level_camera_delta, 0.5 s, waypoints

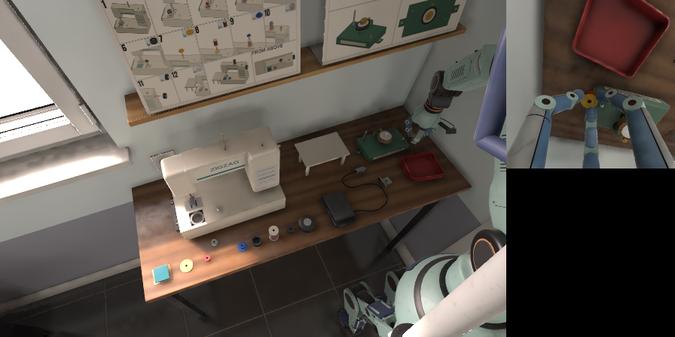R 544 911 708, 0 100 0, -100 0 -6, 20, tips 0 -20 147, 14 9 146, -14 10 146. Base. Camera 1740, -5 84 54, 100 6 0

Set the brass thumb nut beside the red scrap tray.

R530543497500545500485t500507497i496494498m504493497 B500500500
